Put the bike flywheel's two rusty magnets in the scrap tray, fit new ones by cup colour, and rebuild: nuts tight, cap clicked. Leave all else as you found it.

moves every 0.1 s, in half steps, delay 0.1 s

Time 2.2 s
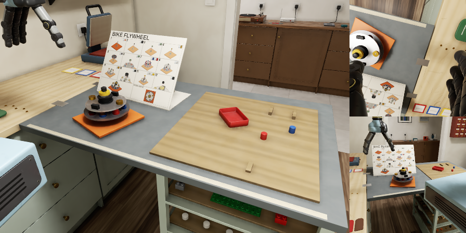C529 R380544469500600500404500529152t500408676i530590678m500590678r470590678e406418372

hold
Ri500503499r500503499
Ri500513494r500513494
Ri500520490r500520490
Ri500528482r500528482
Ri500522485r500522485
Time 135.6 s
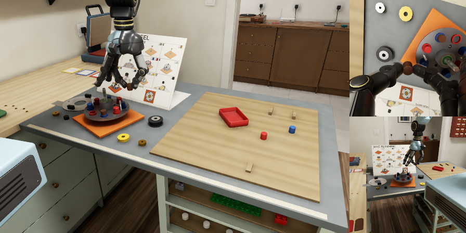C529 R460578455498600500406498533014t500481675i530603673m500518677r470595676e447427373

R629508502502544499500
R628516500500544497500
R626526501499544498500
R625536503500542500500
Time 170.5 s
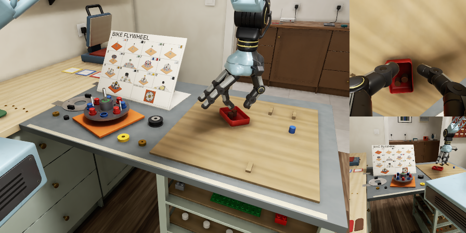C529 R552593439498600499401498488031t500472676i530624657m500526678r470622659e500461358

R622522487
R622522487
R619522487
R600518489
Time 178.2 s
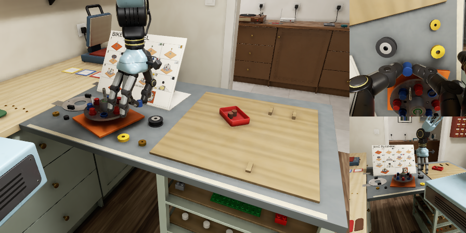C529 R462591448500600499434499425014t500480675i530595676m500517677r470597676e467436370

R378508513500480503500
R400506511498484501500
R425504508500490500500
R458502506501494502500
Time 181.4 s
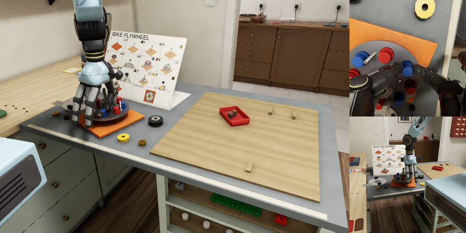C529 R432601451499600499448499415015t500479675i530595676m500518678r470597676e452438386

Rt500499500m500500499
Rt500497500i500502499m500502500r500501499
Rt500494500i500510495m500506500r500509495
R500498500t500494500i500519489m500507500r500516491
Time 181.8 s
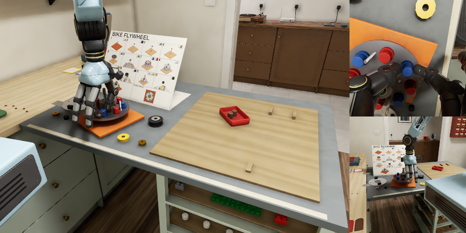C529 R432601451499600499449499414019t500477675i530595676m500519677r470598676e452438386

R500492500t500496500i500518490m500505500r500520487
R500484500i500514491r500517488
R500476500i500510493r500510491
R500470500500504500500i500510493r500509492
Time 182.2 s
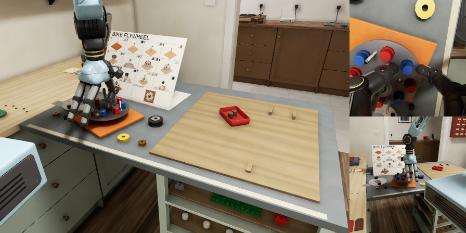C529 R432599451499600499448499414030t500472675i530614665m500525678r470616665e452437384

R498462504500526500500i500508494r500505496
R498456510500554500500i500505496r500505496
R496460517500578500500r500505496
R495468519500592500500
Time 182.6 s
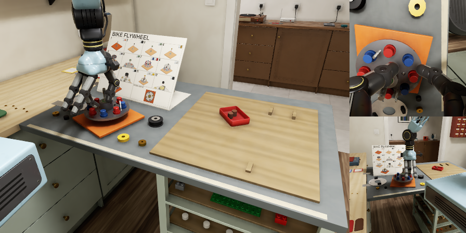C529 R432591452499600499432499427030t500472675i530624657m500525678r470622660e448432380

R497476518500600500500
R498476520500600500500
R497478521498600501500
R495480519498600501500
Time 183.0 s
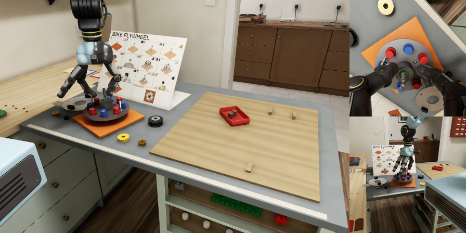C529 R431585456499600501400499490030t500472675i530624657m500525678r470624657e438428380

R495480519500598500500
R495480519500596500500
R497480518500596500500
R497480518500596500500
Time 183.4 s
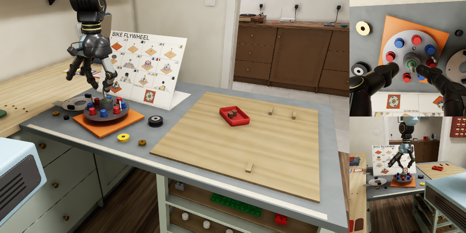C529 R430581460498600501421498561030t500472675i530624657m500525678r470625657e428426381

R495480519500594500500
R497482518499594498500
R497482518499594498500
R495482519500592500500
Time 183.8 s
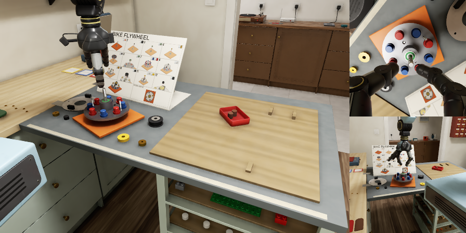C529 R429577465499600502481498598030t500472675i530624657m500525678r470625657e418425382

R496486514500574500500
R501492507500538500500
R501498502
hold
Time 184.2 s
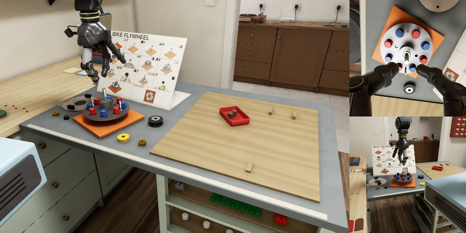C529 R429574468500600502533498594030t500472675i530624657m500525678r470625657e411425383

hold
Rt500497500m500503500
Rt500493500m500507500
Rt500490500m500510500
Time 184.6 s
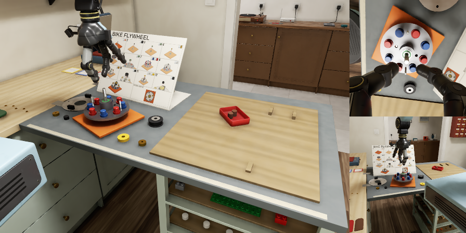C529 R429574468500600502533498595031t500472675i530624657m500526678r470625657e412425383

Rt500489500m500511500
Rt500488500m500512500
Rt500488500m500512500
Rt500487500m500512500
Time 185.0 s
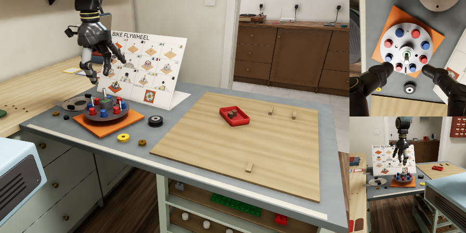C529 R429574468500600502532498595054t500461676i530624657m500538678r470625657e412425383

Rt500487500m500512500
Rt500487500m500512500
R498498501t500499500m500500501
R497492503t500499500m500500501
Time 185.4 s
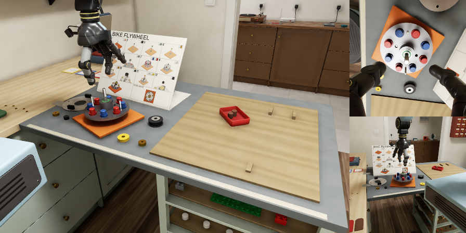C529 R429574468500600502532498595082t500447676i530624657m500552678r470625657e412425383

R492492506t500498500m500502500
R485500513t500493500m500507499
R477514522t500490500m500510499
R472522529t500488500m500511500
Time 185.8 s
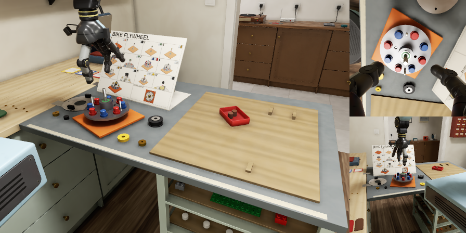C529 R427573469500600502532498595087t500444676i530624657m500554678r470625657e411425384

R470526530t500487500m500512500
R468530530t500487500m500512500
R466530531t500487500m500512500
R468530530t500487500m500512500
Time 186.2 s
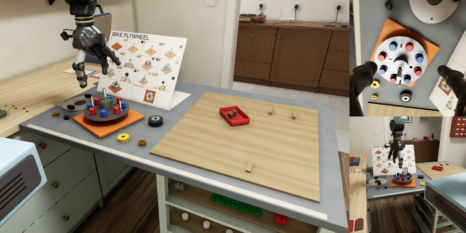C529 R421578476500600502532499595114t500430676i530624657m500568678r470625657e408430390

R469528531m500512500
R466530531t500491501m500511500e476528530
R467530533t500494501
R466530531502498499500t500493500
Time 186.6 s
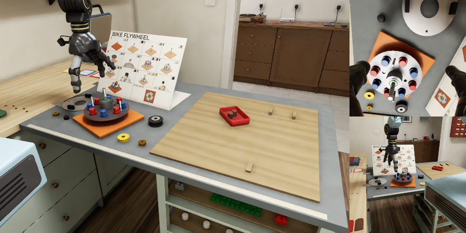C529 R414585482500600501532499595142t500418676i530624657m500583678r470625657e404436397

R470530530
R469530531t500497499
R467530533
R468530530
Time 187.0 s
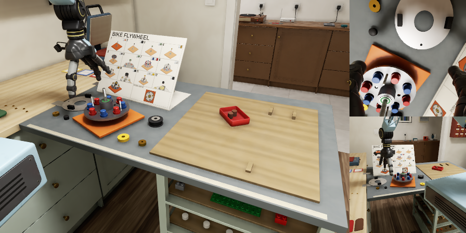C529 R406591489501600501531498595152t500411676i530624657m500587678r470625657e400443404

R468530530
R466530531
R469530531
R470528530
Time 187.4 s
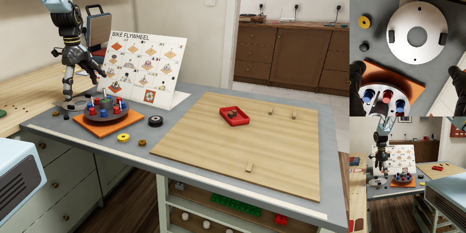C529 R399598496501600502532498595152t500411676i530624657m500587678r470625657e396450410

R471526527
R475522523
R480518519
R484514516
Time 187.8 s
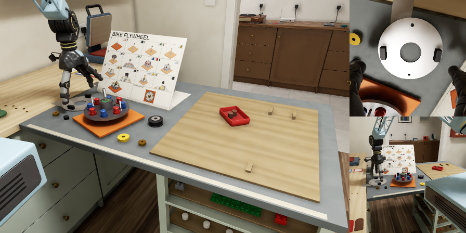C529 R393604502501600501532498595152t500411676i530624657m500587678r470625657e393457414

R489510509
R494504505
R498500501
hold
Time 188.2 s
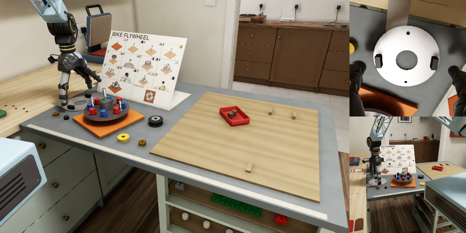C529 R390606505501600502532498595152t500411676i530624657m500587678r470625657e391460416

hold
R502512499
R502524499
R500528500
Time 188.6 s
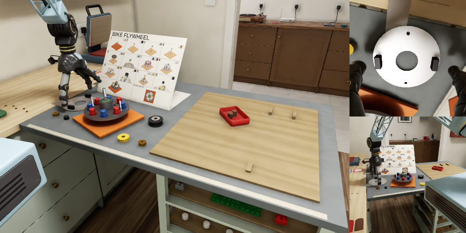C529 R391608504501600502532498595152t500411676i530624657m500587678r470625657e391461417

R500522500
R502512499
hold
hold
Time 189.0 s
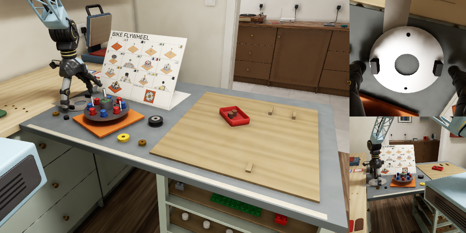C529 R391612504501600502532498595152t500411676i530624657m500587678r470625657e391463418

hold
Rt500504500m500497500
R500500500500498500500t500508500m500493500
Rt500510500m500490500
Rt500510500m500490500
Rt500508500m500491500
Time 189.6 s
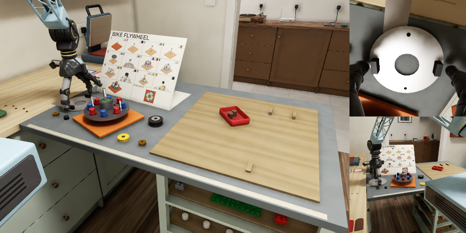C529 R391612504501600502531498595138t500418676i530624657m500580678r470625657e391463418

Rt500495500m500496500
R500498500500498500500t500501502i500498502m500491502r500498502
Rt500509503i500494505m500480503r500494505
Rt500518503i500493506m500471502r500493506
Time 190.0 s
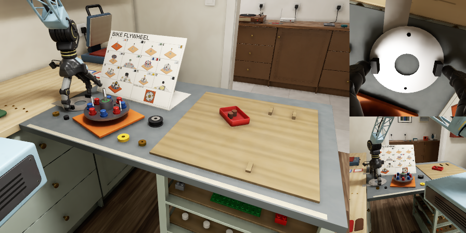C529 R391612504501600502530498595132t500419676i530624657m500574678r470624657e391463418

Rt500518503i500493506r500492506
Rt500520502i500492506m500470500r500492506
Ri500492506r500492506
Ri500492506r500492505
